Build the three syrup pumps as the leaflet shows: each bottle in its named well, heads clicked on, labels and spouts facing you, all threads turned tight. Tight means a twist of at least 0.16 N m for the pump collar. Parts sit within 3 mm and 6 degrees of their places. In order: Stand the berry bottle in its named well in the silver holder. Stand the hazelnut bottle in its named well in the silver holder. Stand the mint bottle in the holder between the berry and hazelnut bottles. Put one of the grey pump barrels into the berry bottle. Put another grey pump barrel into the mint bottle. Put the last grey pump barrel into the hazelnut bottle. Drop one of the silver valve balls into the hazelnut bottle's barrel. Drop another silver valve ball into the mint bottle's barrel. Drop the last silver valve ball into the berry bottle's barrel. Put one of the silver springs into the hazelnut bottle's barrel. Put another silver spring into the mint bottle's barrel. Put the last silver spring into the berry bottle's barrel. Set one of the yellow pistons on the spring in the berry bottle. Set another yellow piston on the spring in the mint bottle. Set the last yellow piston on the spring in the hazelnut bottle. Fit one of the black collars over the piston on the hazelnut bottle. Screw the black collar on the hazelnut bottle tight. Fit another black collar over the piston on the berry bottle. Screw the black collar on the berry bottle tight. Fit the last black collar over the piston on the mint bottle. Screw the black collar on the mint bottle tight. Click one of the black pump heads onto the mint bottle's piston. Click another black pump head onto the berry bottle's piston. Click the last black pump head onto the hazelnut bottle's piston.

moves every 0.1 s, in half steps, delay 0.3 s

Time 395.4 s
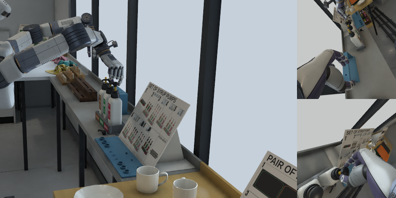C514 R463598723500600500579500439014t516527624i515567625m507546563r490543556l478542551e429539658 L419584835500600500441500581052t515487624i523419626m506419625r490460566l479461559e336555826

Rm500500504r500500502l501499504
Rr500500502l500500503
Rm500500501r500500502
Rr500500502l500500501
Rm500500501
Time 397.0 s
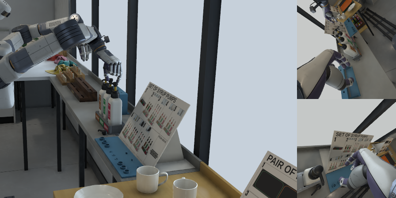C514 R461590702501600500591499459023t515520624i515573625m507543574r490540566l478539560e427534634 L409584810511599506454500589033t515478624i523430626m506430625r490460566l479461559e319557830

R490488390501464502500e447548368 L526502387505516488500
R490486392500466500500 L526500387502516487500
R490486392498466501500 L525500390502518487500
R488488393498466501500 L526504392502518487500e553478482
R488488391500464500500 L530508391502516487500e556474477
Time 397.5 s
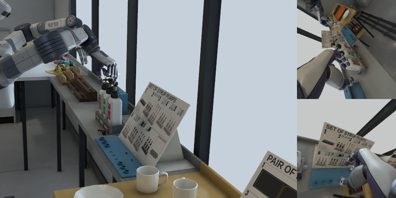C514 R458587676500600501599500488023t515520624i515573625m507543574r490540566l478539560e418542599 L414584782523597508467500594033t515477624i523429625m506429625r490460566l479461560e323554829

R488488391500464500500 L533518394502514487500e559480476
R490488390500466500500 L534536400503514489500e565490474
R491488400498468501500 L538552411501512489500e567498473
R492490412498472501500 L539568423500510492500e567506471
R494492433498476501500 L542578431500508494500
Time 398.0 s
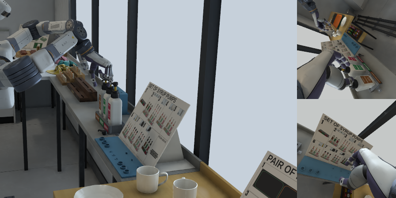C514 R455584649500600501598500518023t515520624i515573625m507543574r490540566l478539560e400561574 L422586755534594507480500598033t515477624i523429625m506429625r490460566l478461560e336549824

R496494453500484500500 L543584437500506494500
R498498473500490500500 L543584437500506494500
L542586439e569524460
R499500498 L542588437501506496500e568524456
L542586439500506494500e567530452
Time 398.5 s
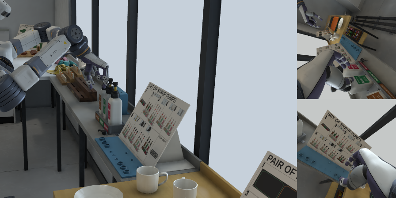C514 R454582631500600501593499537023t515520624i515573625m507543574r490540566l478539560e389576566 L432604737540591505488500599033t515477624i523429625m506429625r490460566l478461560e354551817

L542586437500506494500e565536451
L542586439500506494500e562538448
L541582442500504494500
L538576447500504494500
L530560455499504496500
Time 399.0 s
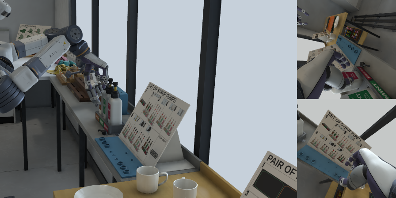C514 R454582631500600501593500538023t515520624i515573625m507543574r490540566l478539560e388577565 L442623723543590503492500600033t515477624i523429625m506429625r490460566l478461560e370558806

L520544471
L514524485499502498500
hold
L502502499
hold
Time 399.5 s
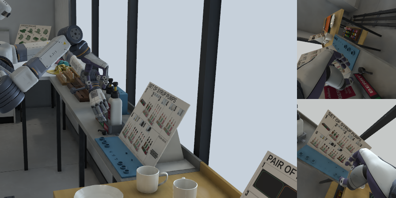C514 R454582631500600501593500538023t515520624i515573625m507543574r490540566l478539560e388577565 L450639710546589502496500600033t515477624i523429625m506429625r490460566l478461560e382568794

hold
L500510500500498500500
L500524500502496499500e505492490
L498538501502494499500
L500544500500494500500e506514492
L500546500500496500500e504538499
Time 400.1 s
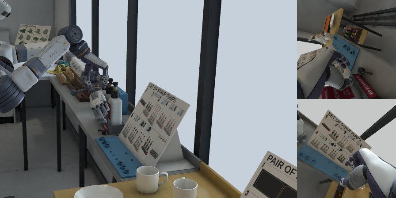C514 R454582631500600501593500538023t515520624i515573625m507543574r490540566l478539560e388577565 L451642710547588502496500600033t515477624i523429625m506429625r490460566l478461560e383569793

L500542500e504540499
L501532502
L500524500
hold
hold
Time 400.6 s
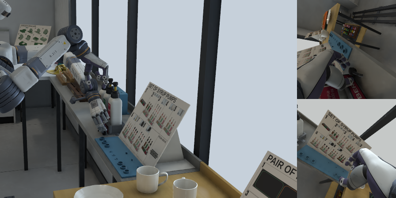C514 R454582631500600501593500538023t515520624i515573625m507543574r490540566l478539560e388577565 L451652710547588504493499600033t515477624i523429625m506429625r490460566l478461560e384574792

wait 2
L500500500t500494500i500506500m500505500
Li500510500m500510500
Lt500495500i500505500m500506500
Lt500496500i500505500m500505500
Lt501493498i500504499m500503499
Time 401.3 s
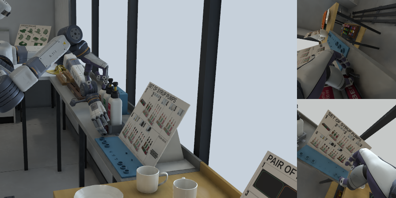C514 R454582631500600501593500538023t515520624i515573625m507543574r490540566l478539560e387576565 L451654710547588504493500600031t515476624i523431625m506430625r490460566l478461560e384576791

Lt502478492i499511496m500510495r500500497l500500498
Lt504466485i497517493m499516492l501500497
Li497516494r500500497
Lt503469487m499516493r500500497l501499497
Lt503471488r500500497
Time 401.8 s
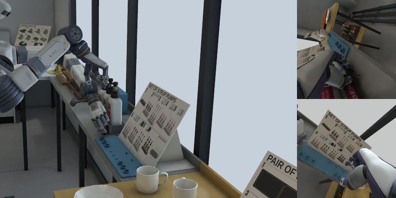C514 R454582631500600501593500538023t515520624i515573625m507543574r490540566l478539560e387576565 L451654710547588504493499600018t515471624i524438625m506437625r490460565l478461559e384576791

Lt502472489m500515494r500500497l500500498
Lt502474490i498514495m500513494r500500497l500500498
Lt502476492i498513496m500512495l500500498
Lt502478492i498511496r500499497l500499498
Lt502480493m500511495l500499498
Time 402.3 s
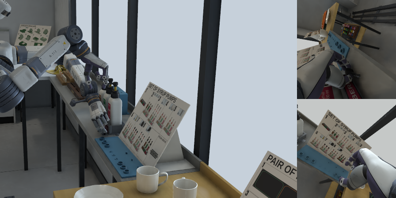C514 R454582631500600501593500538023t515520624i515573625m507543574r490540566l478539560e387576565 L451654710547588504493499600016t515469624i523439625m505437625r490460560l479460555e384576791

Lt501481494i499510497m500510496
Lt501482494r499499499l500499499
Lt501481494l500499499
Li498509497r499498499
hold
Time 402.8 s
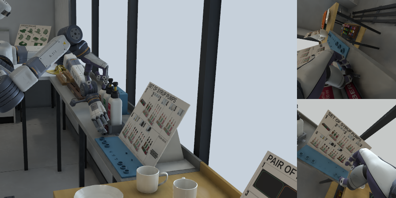C514 R454582631500600501593500538023t515520624i515573625m507543574r490540566l478539560e387576565 L451654710547588504493500600017t515470624i523439625m506437625r491459557l479459552e384576791

L500492500
L500476500
L498452501500498500500
L493430504500496500500e489450512
L486410508500492500500e482430516
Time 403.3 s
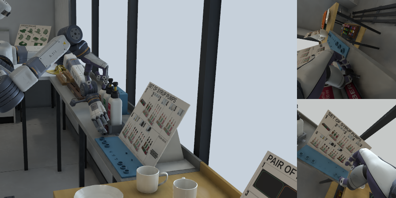C514 R454582631500600501593500538023t515520624i515573625m507543574r490540566l478539560e387576565 L451654710547588504493499600017t515470624i524439625m506437625r490457556l478458551e384576791

L479400513500490500500
L476392516500486500500
L474392516500486500500
L474390516500486500500e462428520
L476392516501486502500e461430516
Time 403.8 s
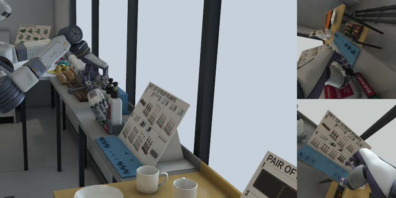C514 R454582631500600501593500538023t515520624i515573625m507543574r490540566l478539560e388577565 L449639711547588506489500599017t515470624i523439625m506437625r490457556l478458551e381563795

L476390516500486500500e458430513
L476392516500486500500e457436511
L475400527500480500500e453438510
L478412544501470502500e445440512
L480440565501456502500
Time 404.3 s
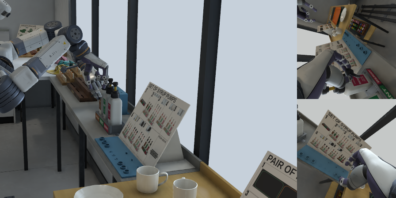C514 R454582631500600501593500538023t515520624i515573625m507543574r490540566l478539560e388577565 L443612715546588511477500597017t515470624i523439625m506437625r490457556l478458551e371546799

L487470581500446500500
L492494590500440500500
L497500595500440500500
L509500598501442502500e473480506
L526500599502448501500
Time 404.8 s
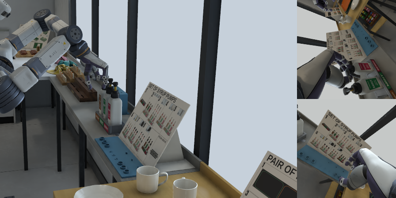C514 R454582631500600501593500538023t515520624i515573625m507543574r490540566l478539560e388577565 L437591728541588524449500586017t515470624i523439625m506437625r490457556l478458551e358532803

L539500593502454499500
L544502583502464499500
L539502566500474500500
L526500544500482500500
L514498525500490500500
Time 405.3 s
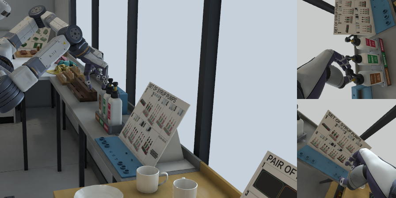C514 R453582631500600501593500538023t515520624i515573625m507543574r490540566l478539560e388577565 L439591750526588539418500557017t515470624i523439625m506437625r490457556l478458551e352529805

L507498508502496499500
hold
L500502500
R500500500
hold
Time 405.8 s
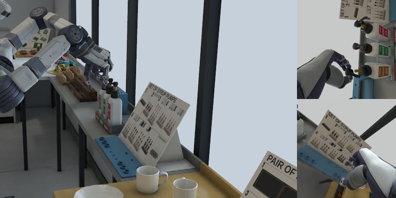C514 R454582631500600501593500538023t515520624i515573625m507543574r490540566l478539560e388577565 L445591763519588543409500541017t515470624i523439625m506437625r490457556l478458551e353531806

L504506499497500505500e503498495
L506512498493500511500e509502495
L508514500
L504516501495500506500
L502516501
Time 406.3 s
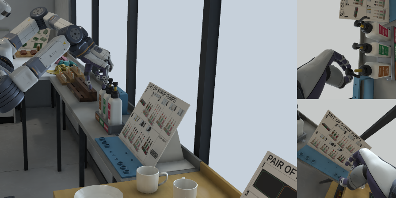C514 R453582631500600501593500538023t515520624i515573625m507543574r490540566l478539560e388577565 L445592763518588543409499541017t515470624i523439625m506437625r490457556l478458551e353531805

L500514500
L500512500
L499514498
L500512500t503480493i498510496
hold
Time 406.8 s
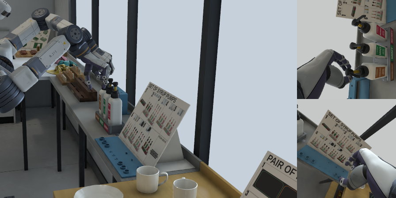C514 R454582631500600501593500538023t515520624i515573625m507543574r490540566l478539560e388577565 L446595763514591540409496541017t514470624i523439625m506437625r490457556l478458551e355532805

hold
Lt504477492i499511496m500512495
Lt505475491
L501510502i498512496m500513494
L501518502
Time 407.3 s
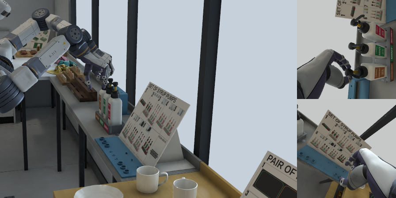C514 R453582631500600501593500538023t515520624i515573625m507543574r490540566l478539560e388577565 L446596763514590540409496541017t514470624i523439625m506437625r490457556l478458551e356533805

L501522502
L499526502
L499528502
Li499511496m500511495
L501516504
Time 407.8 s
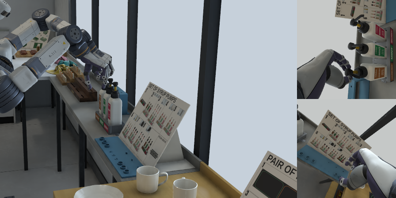C514 R453582631500600501593499538023t515520624i515573625m507543574r490540566l478539560e388577565 L446597763515590540409497541016t514470624i523440625m506438624r490457556l478458551e356533806

L501510504
L501504504
L501500504
L501498504
hold
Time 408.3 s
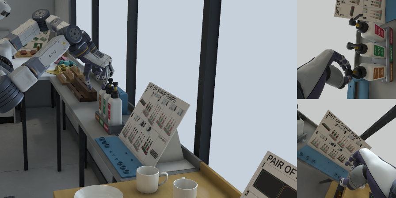C514 R453582630500600501593499538023t515520624i515573625m507543574r490540566l478539560e388577565 L446598762515590540409497541016t514470624i524440625m506438624r490457556l478458551e356534806

hold
hold
L500500500t502487496i499505498m500506498
Lt499500500i500501500m500501500
Lt500502500i500498500m500498500
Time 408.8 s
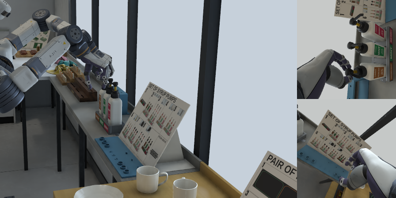C514 R454582631500600501593500538023t515520624i515573625m507543574r490540566l478539560e388577565 L446598763514591540409496541017t515470624i524440625m506437624r490457556l478458551e356534806

Lt500504500i500496500m500496500
Lt500508500i500489500m500490500r500501502l500501501
Li500489500m500491500r501503503l501502505
Lt500504500i500493500m500495500r500502506l500501503
Lr500501504l501501505
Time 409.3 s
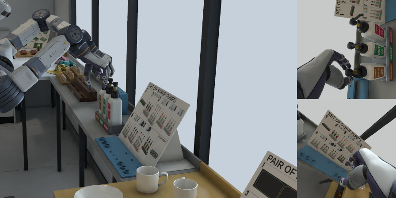C514 R454582631500600501593500538023t515520624i515573625m507543574r490540566l478539560e388577565 L446598763514591540409496541024t515474624i524436625m507434625r490457556l478458551e356534806

Ll501501504
Lr500500502
Lr500500502l500501502
Lr500500502
Lr500500502l500500501
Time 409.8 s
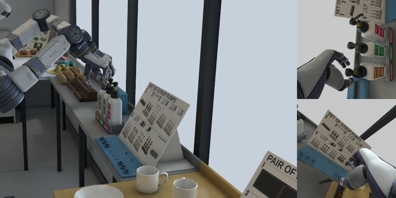C514 R454582631500600501593500538023t515520624i515573625m507543574r490540566l478539560e388577565 L446598763514591540409496541038t514480624i524427625m507427625r490460562l479461558e356534806

L500498500r500500502
L500486500r500500502
L498472499e492486494
L491454497e484478494
L476446490e476474497
L450450480e463472503
L424464469e454470506
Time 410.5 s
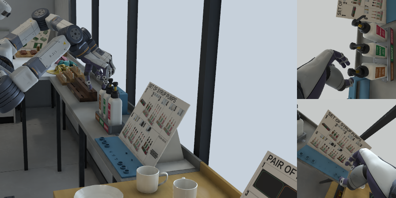C514 R454582631500600501593500538023t515520624i515573625m507543574r490540566l478539560e388577565 L446595763514591540409496541038t514480624i524427625m507427625r490460566l478461559e355533806

L408472465e450472507
L407474463e450472507
L415478467e455476503
L426482470e461480501
L448488480e473486500
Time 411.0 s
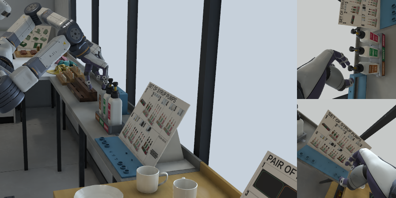C514 R454582631500600501593500538023t515520624i515573625m507543574r490540566l478539560e388577565 L433585758515590540409496541037t514480624i524427625m507427625r490460566l478461559e346526806

L465492488
L483496493
hold
hold
hold
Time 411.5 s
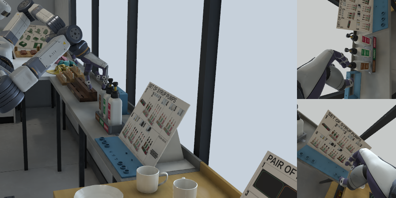C514 R454582631500600501593500538023t515520624i515573625m507543574r490540566l478539560e388577565 L416580751514590540409496541037t514480624i524427625m507427625r490460566l478461559e337521807

L513500494497504503500t501497500
L525500486493508504500t501493499i499503500m500502500r500500498l501500499
L549502475489512505500t500498500i499500500m500500501r500500499l501500500
L567504465485516507500t500502501r500500501
L582506454480520510500i500499500r500500501l500500501
L590506452478522511500t500502500e577534479
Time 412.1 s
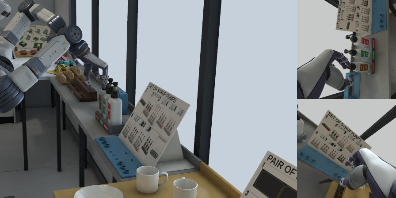C514 R453582631500600501593500538023t515520624i515573625m507543574r490540566l478539560e388577565 L418580750514592538410496543034t515477624i524428625m507427625r490460566l479461559e339522807

L594504451478522511500
L594504451478522511500
L591506449478522511500
L591506449479522513500
L584506454481520512500
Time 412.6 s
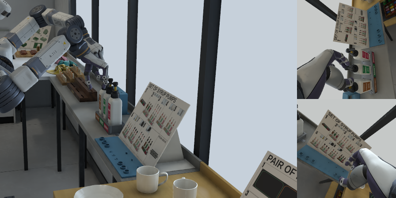C514 R454582631500600501593500538023t515520624i515573625m507543574r490540566l478539560e388577565 L438582739510597521418496558036t515479624i523427625m507427626r490460566l479461560e356529802

L573506459484518509500e565548447
L554504471487512506500e547532454
L536500481493508504500
L517500493496504501500
L506500498
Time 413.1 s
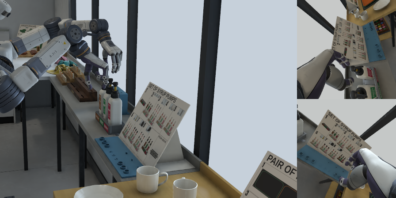C514 R454582631500600501593500538023t515520624i515573625m507543574r490540566l478539560e388577565 L458583726502600504430499572036t515479624i523427625m507427626r490460566l479461560e376543791

L501500502
hold
hold
L498512501
L498526501
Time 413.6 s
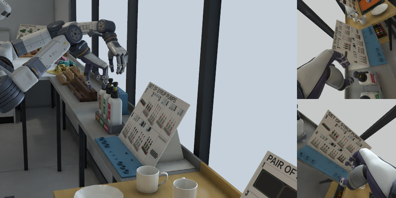C514 R454582631500600501593500538023t515520624i515573625m507543574r490540566l478539560e388577565 L463583724500600500433500574036t515479624i523427625m507427626r490460566l479461560e380546786

L496540501500498500500
L496544501
L498544501
L500542500
L500532500e501508504
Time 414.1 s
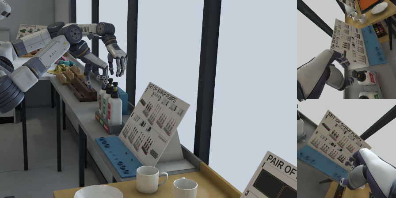C514 R454582631500600501593500538023t515520624i515573625m507543574r490540566l478539560e388577565 L463588724500600500433500574036t515479624i523427625m507427626r490460566l479461560e380548788

L500524500
L500510500
hold
hold
Lt500494500i500505500m500506500
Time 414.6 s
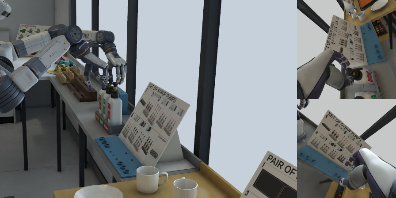C514 R454582631500600501593500538023t515520624i515573625m507543574r490540566l478539560e388577565 L462596724500600500432500574036t515479624i523427625m507427626r490460566l479461560e381551789

Lt500488500i500511500m500512500
Li500511500
Lt501491498i500504499m499505498r500500499l500500499
Lt502478492i499508497m499510495r500500497l500500497
Lt504468486i498513495m499515492l501500497
Lt503469486i498515495r500500497
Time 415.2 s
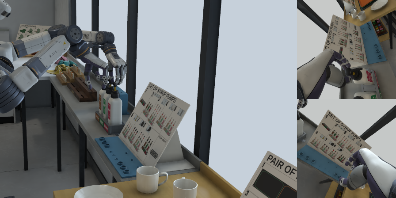C514 R454582631500600501593500538023t515520624i515573625m507543574r490540566l478539560e388577565 L462597724500600500432500574020t515471625i524436625m507436626r490460566l479461560e381551790

Lt503469486i498516494m499517492r500500497l501499498
Lt503470486l500500498
Lt501477491i498512496m500513494r500500497l500500498
Lt500483494i498509497m501511495l500500498
Lt500484494i498508497m500510495r500499497l500499498
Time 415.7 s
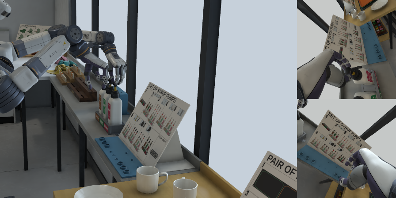C514 R454582631500600501593500538023t515520624i515573625m507543574r490540566l478539560e388577565 L462597724500600500432500574016t516467623i524436625m506436625r490460562l479461556e381551790

Lt500485495i498508498m500510496l500499498
Li498507498m500509497r500499498l500499498
Lt501483494i498508498m500510496r500499498
L500500500500512500500t501482493l500499499
L501500502500530500500
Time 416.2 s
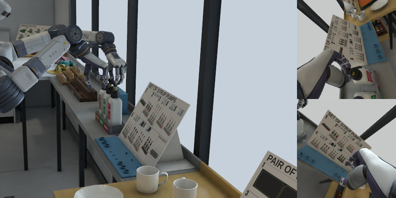C514 R454582631500600501593500538023t515520624i515573625m507543574r490540566l478539560e388577565 L462597724500600500432500574016t516468624i524437624m506436625r490459558l479460553e381551790

L501502502500534500500t501481493i498510497m500511495r499498499
hold
L499500498500506500500t501480493
hold
hold
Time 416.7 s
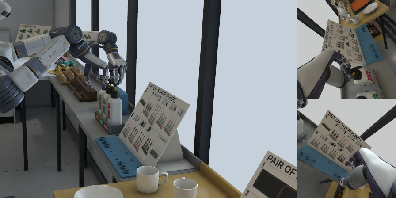C514 R454582631500600501593500538023t515520624i515573625m507543574r490540566l478539560e388577565 L462597724500600500444500583016t516468623i524436625m506436625r490458556l478458551e382555789

hold
Lt500486496i499507498m500508497
Lt500496499i500502499m500502499
Lt500501500i500499500m500499500
Lt500503500i500496500m500497500
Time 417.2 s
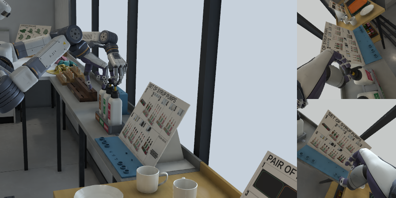C514 R454582631500600501593500538023t515520624i515573625m507543574r490540566l478539560e388577565 L462597724500600500446500584016t516468623i524436625m506436625r490457556l478458551e383556789

Lt500505500i500494500m500495500
Lt500510500i500491500m500491500r500501502l500500503
Lt500508500i500494500m500494500r500502506l500501504
Lr500501504l501503506
Lr500501506l501502504
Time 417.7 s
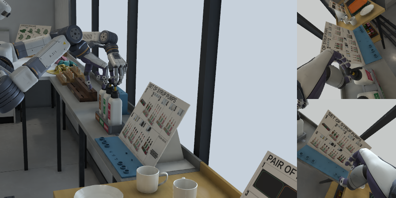C514 R454582631500600501593500538023t515520624i515573625m507543574r490540566l478539560e388577565 L462597724500600500446500584022t515471624i524434625m506433625r490457556l478458551e383556789

Lr500501505l500500502
Lt500500501l500500502
Lr500500502
Lr500500501
Ll501500501
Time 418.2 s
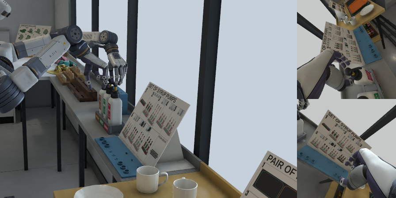C514 R454582631500600501593500538023t515520624i515573625m507543574r490540566l478539560e388577565 L462597724500600500446500584038t515479624i524426625m506426625r490459563l478461557e383556789

L500492500
L500478500
L495460497
L486446494e491466497
L462446484
L434458474
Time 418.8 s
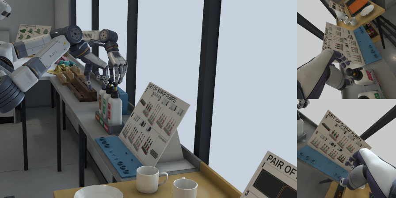C514 R454582631500600501593500538023t515520624i515573625m507543574r490540566l478539560e388577565 L462595724500600500446500584038t515479625i524426625m506426625r490460566l479461559e383555788

L412470466
L406474466e461460531
L410476467e463460524
L422480469e468464518
L438484475
